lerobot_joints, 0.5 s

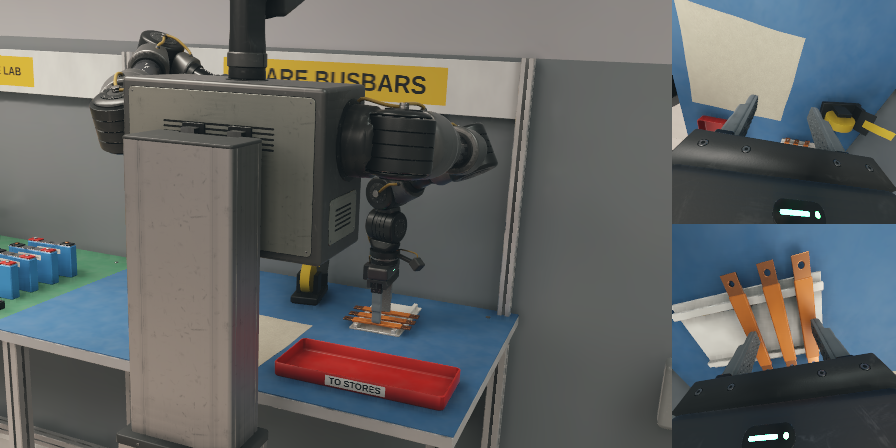R joints 84 9 -118 81 -61 -2 71, 526 -102 912, 0 0 -100, -100 -4 0, 72. L joints 110 28 -116 127 -67 4 96, 420 201 1093, 0 0 -100, 100 0 0, 70. Torso joints 881. Base. Camera -1039 -588 1514, 91 35 -23, 37 -93 4
{"right_j1.pos": 83.9, "right_j2.pos": 8.6, "right_j3.pos": -117.8, "right_j4.pos": 81.2, "right_j5.pos": -60.8, "right_j6.pos": -1.7, "right_j7.pos": 71.3, "right_grip.pos": 66, "left_j1.pos": 109.5, "left_j2.pos": 28.3, "left_j3.pos": -116.5, "left_j4.pos": 127.5, "left_j5.pos": -66.6, "left_j6.pos": 4.0, "left_j7.pos": 96.0, "left_grip.pos": 64, "t1.pos": 880.9, "forward.pos": 0.0, "left.pos": 0.0, "turn_left.pos": 0.0}

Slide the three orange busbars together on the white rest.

{"right_j1.pos": 84.8, "right_j2.pos": 8.6, "right_j3.pos": -117.3, "right_j4.pos": 80.6, "right_j5.pos": -61.5, "right_j6.pos": -0.7, "right_j7.pos": 70.8, "right_grip.pos": 33, "left_j1.pos": 109.6, "left_j2.pos": 28.4, "left_j3.pos": -116.5, "left_j4.pos": 127.6, "left_j5.pos": -66.6, "left_j6.pos": 4.0, "left_j7.pos": 96.0, "left_grip.pos": 64, "t1.pos": 880.7, "forward.pos": 0.0, "left.pos": 0.0, "turn_left.pos": 0.0}
